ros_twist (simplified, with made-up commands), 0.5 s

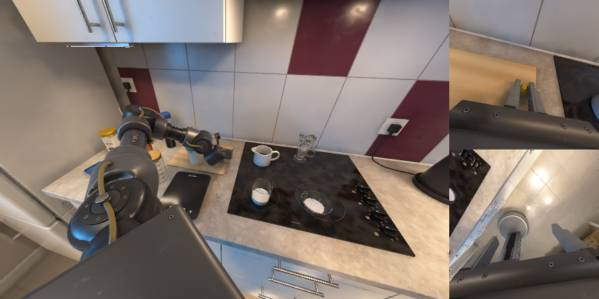R 409 -287 350, 0 0 -100, 0 -100 0, 110. L 540 578 21, 70 50 -52, 58 -81 0, 16. Base. Head 50 36. Camera 106 67 520, 52 62 -59, 77 -64 0

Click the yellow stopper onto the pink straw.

right_twist: {linear: {x: 0.000, y: 0.000, z: 0.000}, angular: {x: 0.00, y: 0.00, z: 0.00}}
right_gripper: {position: 0.110}
left_twist: {linear: {x: -0.005, y: 0.000, z: 0.068}, angular: {x: 0.00, y: 0.00, z: -0.04}}
left_gripper: {position: 0.008}
cmd_vel: {linear: {x: 0.000, y: 0.000}, angular: {z: 0.000}}
head: {pan: 0.00, tilt: 0.00}
